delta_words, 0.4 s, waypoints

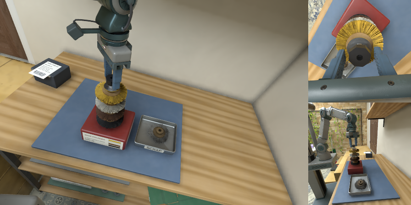R -59 314 384, 0 100 -1, -54 0 84, 49. Camera 605, 16 70 70, 98 -22 0

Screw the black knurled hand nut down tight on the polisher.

R right 0 ccw 51
